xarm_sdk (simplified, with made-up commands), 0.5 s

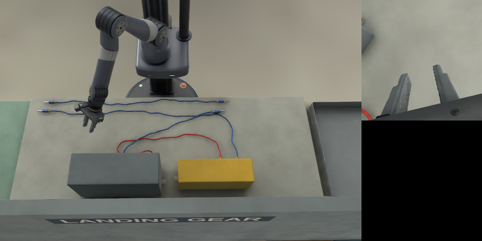R 480 -321 96, 41 -37 -84, -68 -73 -1, 36. Base. Camera 1144 110 1547, -43 1 -90, 1 100 1
arm.set_servo_cartesian([480.0, -321.0, 95.7, -179.4, -33.2, -43.2])
arm.set_gripper_position(281)
base.move(0.0, 0.0, 0.0)

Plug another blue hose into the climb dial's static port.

arm.set_servo_cartesian([431.9, -394.1, 91.9, -184.0, -36.8, -61.1])
base.move(-0.1, 0.0, 0.0)
